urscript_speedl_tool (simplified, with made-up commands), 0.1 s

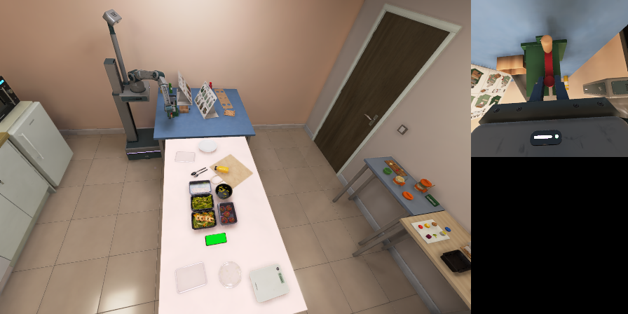R -556 1310 1897, -16 59 79, -98 1 -21, 20. Base. Camera 1430, 9 72 69, 99 -13 0

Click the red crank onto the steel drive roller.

speedl(in_tool([-0.014, -0.002, 0.020, 0.00, 0.00, 0.00]), a=5)
rq_move(254)
set_base([0.000, 0.000, 0.00])
